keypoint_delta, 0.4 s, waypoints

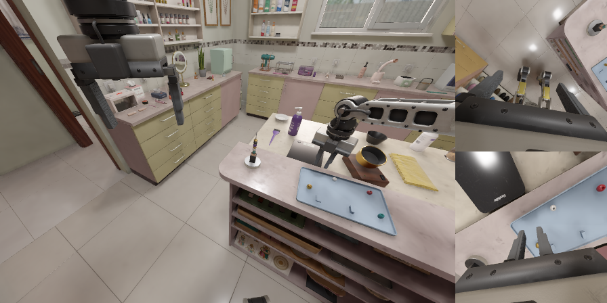R 345 384 402, 0 100 0, 73 0 -69, 23. L -148 129 249, 0 100 0, 99 0 11, 110. Base. Camera 1194, 0 64 77, 100 0 0

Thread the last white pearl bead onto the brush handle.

R556522477496500496504500506 L500500500 B500500500
